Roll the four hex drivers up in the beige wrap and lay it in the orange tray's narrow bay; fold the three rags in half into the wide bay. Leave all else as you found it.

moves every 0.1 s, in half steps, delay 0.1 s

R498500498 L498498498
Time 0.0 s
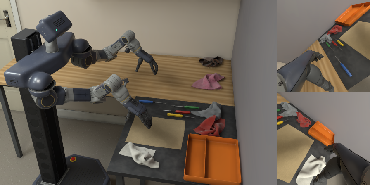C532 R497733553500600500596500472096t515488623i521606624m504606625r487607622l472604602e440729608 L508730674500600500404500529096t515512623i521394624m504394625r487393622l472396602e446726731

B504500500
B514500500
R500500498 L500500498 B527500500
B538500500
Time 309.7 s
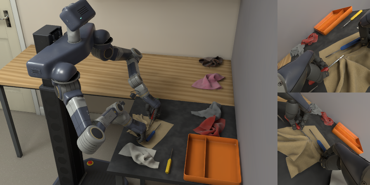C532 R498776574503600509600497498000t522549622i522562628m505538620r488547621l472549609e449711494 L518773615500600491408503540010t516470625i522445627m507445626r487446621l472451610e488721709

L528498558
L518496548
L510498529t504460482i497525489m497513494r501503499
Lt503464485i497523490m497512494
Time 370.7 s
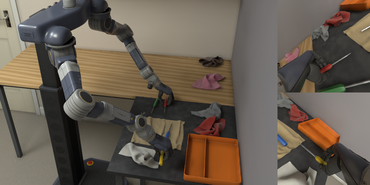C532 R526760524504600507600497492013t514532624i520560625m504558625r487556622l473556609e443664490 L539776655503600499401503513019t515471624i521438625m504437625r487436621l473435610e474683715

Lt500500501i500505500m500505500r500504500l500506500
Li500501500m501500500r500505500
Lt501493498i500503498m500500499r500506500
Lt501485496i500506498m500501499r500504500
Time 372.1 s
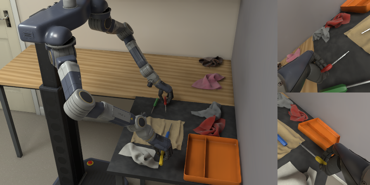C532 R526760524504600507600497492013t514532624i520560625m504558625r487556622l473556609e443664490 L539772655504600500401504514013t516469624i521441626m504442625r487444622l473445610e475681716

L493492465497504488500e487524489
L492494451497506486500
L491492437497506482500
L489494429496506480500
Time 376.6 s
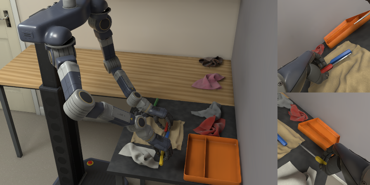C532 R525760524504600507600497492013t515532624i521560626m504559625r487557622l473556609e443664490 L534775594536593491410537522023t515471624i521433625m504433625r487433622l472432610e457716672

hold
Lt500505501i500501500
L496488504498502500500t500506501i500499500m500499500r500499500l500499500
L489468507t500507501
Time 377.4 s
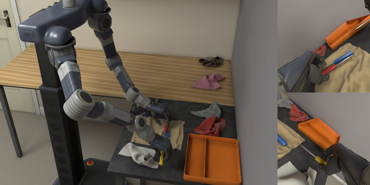C532 R525760524504600507600497492013t515532624i521560626m504559625r487557622l473556609e443664490 L532769596535593491410536523029t515477625i521432625m504433625r487432622l472431610e459714678

L484494551505502516500
L487496559504502520500
L489496567506502523500
L489496571506502521500
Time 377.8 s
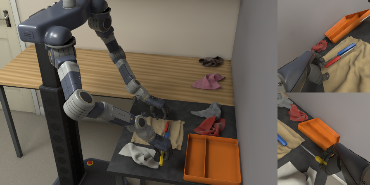C532 R526760524504600507600497492013t515532624i521560626m504559625r487557622l473556609e443664490 L528768606524597493406525525026t515474625i521432625m504432625r487432622l472431610e464709690

L489496571506502521500
L491498571507500519500
L493498570505500514500
L493498566503502510500
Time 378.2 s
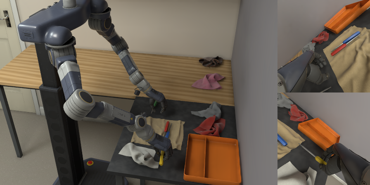C532 R526760524504600507600497492013t515532624i521560626m504559625r487557622l473556609e442664490 L525767624508600498404508527026t515474625i521432625m504432625r487432622l472431610e467700703

L493500562502500506500
L494502558
L494502554
L496504554
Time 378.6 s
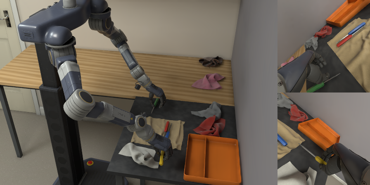C532 R526760524504600507600497492013t515532624i521560626m504559625r487557622l473556609e443664490 L524767637504600499404504527026t515474625i521432625m504432625r487432622l472431610e465691712

L496506554
L496508554
L498508554
L500510552
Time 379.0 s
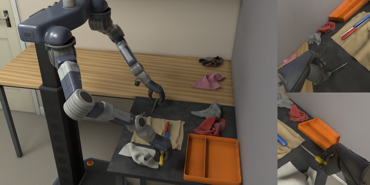C532 R526760524504600507600497492013t515532624i521560626m504559625r487557622l473556609e443664490 L523769649504600499404504527026t515474625i521432625m504432625r487432622l472431610e460685718

L501508540
hold
hold
L498498500
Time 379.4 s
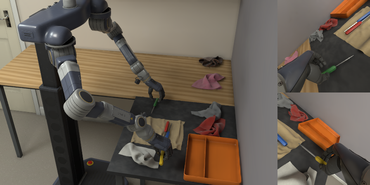C532 R526760524504600507600497492013t515532624i521560626m504559625r487557622l473556609e443664490 L524770656504600499404504527026t515474625i521432625m504432625r487432622l472431610e458682721

Ri500489496r500498499
R493500514498502494500
R485502535495506486500 L498500500
R482502549493508481500 L496500498
R486500551492508479500
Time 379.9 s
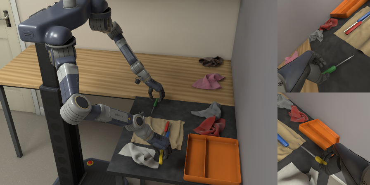C532 R524761528509599506599492490013t514532624i522560625m504559625r487557621l473556609e436672491 L524770656504600499404504527026t515474625i521432625m504432625r487432622l472431610e458682721

R488502551491508481500e450586544 L498502500
R490504551493508483500e460574549 L498504500
R490506551493508483500e466568554 L498502500500502502500
R492506552495508484500e472560554 L498502500
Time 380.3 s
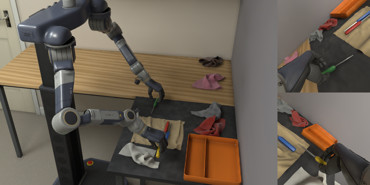C532 R522761539522597499596478485013t514532624i522560625m504559625r487557621l473556609e424692500 L523771656504600499404504527026t515474625i521432625m504432625r487432622l472431610e458682721

R494506554495506486500 L498504500
R496508552495504488500
R498508552497504490500 L498504500
R498510550497504492500 L498504500
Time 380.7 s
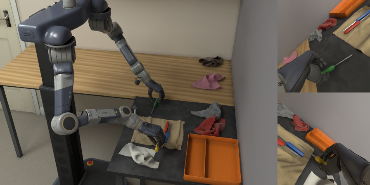C532 R522763550533594494592467481013t514532624i522560625m504559625r487557621l473556609e419703512 L523772656503600499404503528026t515474625i521432625m504432625r487432622l472431610e458682721

R502510550 L498504498
R506510549498502496500 L498504498
R508510549 L498504498
R508512551 L498504500
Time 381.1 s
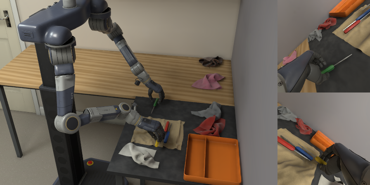C532 R523765561537593491590462480013t514532624i522560625m504559625r487557621l473556609e420710522 L523773655503600499404503528026t515474625i521432625m504432625r487432622l472431610e458683720

R508514551 L498506500
R510516551e516516547 L498508500e504504496
R512520551e523512544 L498508500e504504496
R512522551e529508536 L498508500e500506496
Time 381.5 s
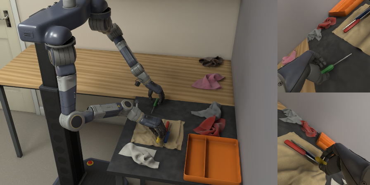C532 R525768571537593491590462479013t514532625i522560625m504559625r487557621l473556609e422714533 L523774655503600499404503528026t515474625i521432625m504432625r487432622l472431610e458684720

R507516539 L498506500e500506496
R503506518 Le500504498
R500500502
hold
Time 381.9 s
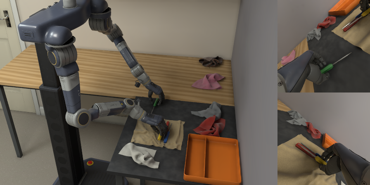C532 R528772581537593491590462479013t514532625i522560625m504559625r487557621l473556609e428715539 L523776656503600498404503528026t515474625i521432625m504432625r487432622l472431610e458685719

Rt501519493m501494497 L498500498
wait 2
L498500500
hold
R498498498
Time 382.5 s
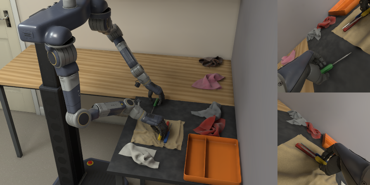C532 R528772580537593491590462479013t515532624i522559625m505559625r487557621l473556609e428715539 L523776655503600499404503528026t515474625i521432625m504432625r487432622l472431610e458685719

Lt501500499
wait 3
Lt500498500i500504500m500504500r500505500l500505500
Ll500506500
Lt500497501i500505500m500504500r500505500l500506500
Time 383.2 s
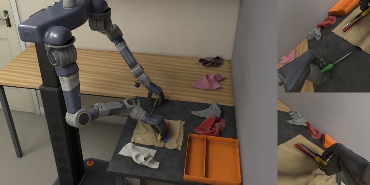C532 R528772580537593491590462479013t515532624i522559625m505559625r487557621l473556609e428715538 L523776655503600499404503528023t515473624i521434625m504435625r487434622l472433610e458685719

Li500505500m500505500r500505500l500506500
Lt500497500i500505500r500505500l500506500
Lt500495500i500505500m500505500r500506500l500506500
R498500498 Lt500499500i500505500m500505500r500506500l500506500
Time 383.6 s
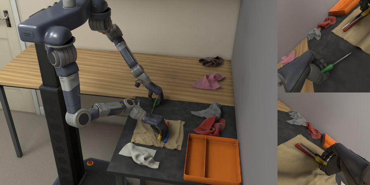C532 R528772580537593491590462479013t515532624i522559625m505559625r487557621l473556609e428715539 L523776655503600499404503528016t515471625i521440626m504440625r487441622l472441610e458685719

Rt502519494i498489496m500494498 Li500500499m500502500r501501500l500505500
Lt500492497i500504498r501502499l500500499
Lt501484496i499506498m500501499r501502499
Lt501480494i499509497m500503498
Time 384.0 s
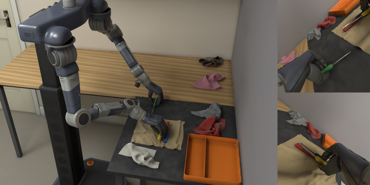C532 R528772580537593491590462479012t515532624i520560625m504559625r487557621l473556609e428715538 L523776655503600499404503528014t516470624i521441625m504441626r488443622l472446609e458685719

Li499510497
Li500511496m501505497l500501500
Lm501505498r500503499
hold
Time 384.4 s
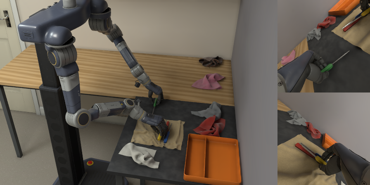C532 R528772580537593491590462479012t515532624i520560625m504559625r487557621l473556609e428715538 L523776655503600499404503528013t516469624i521441626m504442625r488443622l472445609e458685719

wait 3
L496500496
Rt500519494r501499500
hold
hold
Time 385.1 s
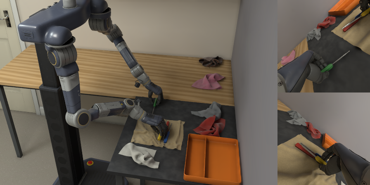C532 R528772580537593491590462479013t515532624i520560625m504559625r487557621l473556609e428715538 L523776655503600499404503528013t516469624i522441625m504442625r487443622l472445609e458685719

R498502500502498500500
R498504500502494500500
R498506498
R498506498500498500500
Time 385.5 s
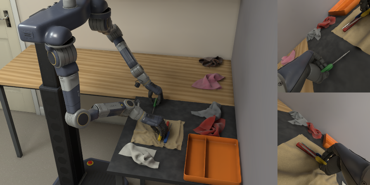C532 R528773581537593493591462481013t515532624i520560625m504559625r487557622l473556609e427715538 L523776655503600499404503528013t516469624i522441625m504442625r487443622l472445609e458685719

R500508500500498500500
R500508498
Rt502521492m500493497r500498499l500499500
R498500498
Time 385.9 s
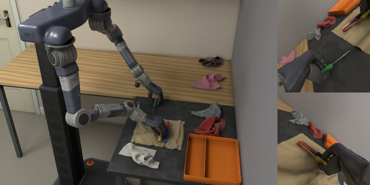C532 R528775580537593493591462482012t515532624i520560625m504559625r487557622l473556609e428715538 L523776655503600499404503528013t516469624i522441625m504442625r487443622l472445609e458685719

hold
hold
hold
Rt502521493i500488496
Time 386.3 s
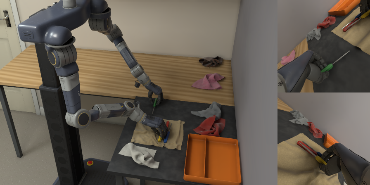C532 R528775580537593493591462482012t515532624i520560625m504559625r487557621l473555609e428715538 L523776655503600499404503528013t516469624i522441625m504442625r487443622l472445609e458685719

Rt501517495i500490497m500495498r501500500l500502500
R498498500t500507498i501497499m500501499r500505500l499507500
Rt500498500i501504500m500506500r500508500l501508500 Lt499482494
Rt500496500i500505500m500506500r500508500l500507500
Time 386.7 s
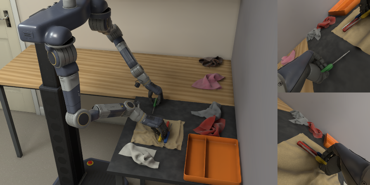C532 R528775580537593493591463482014t515532624i521561626m504561625r488560621l472559609e428715538 L523776655503600499404503528013t516469624i522441625m504442625r487443622l472445609e458685719

R498498498t500495501i500504500m500505500l500507500
Rt500495501
Rm500501500
hold
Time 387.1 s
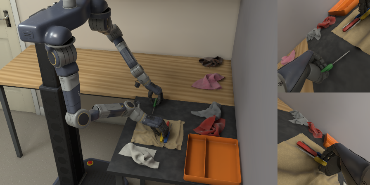C532 R528774580537593493591462482023t515529624i521566626m504566625r488566621l472567609e428715538 L523776655503600499404503528013t516469624i522441625m504442625r487443622l472445609e458685719

Rt499497500l500501500
Rt499496500
hold
hold
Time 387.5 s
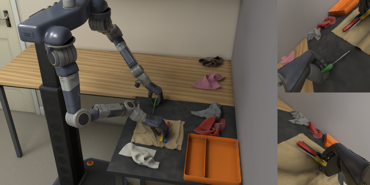C532 R528774580537593493591463482023t515528624i521566626m504566625r488566621l472568609e428715538 L523776655503600499404503528013t516469624i522441625m504442625r487443622l472445609e458685719

R492476501t500495501i500502500m500502500r500502500l500502500 L500480500502498500500
R486456501t500494501r500503500 L500464500
R489460491502500502500t500499500l500502500 L500464496500498498500
R494474477503498508500 L499476492
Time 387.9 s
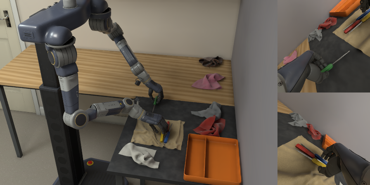C532 R526769580537593493591463482030t515523625i521568626m504568625r488568621l472570609e425716538 L523771655503600499404503527013t516469624i522441625m504442625r487443622l472445609e459683720

R499482460505496512500t500502500e501486462 L501484486
R502486446509494515500e508478444 L501486482
R501488438509494517500t500501500 L502490478
R499488438507492517500 L502492474e521506492
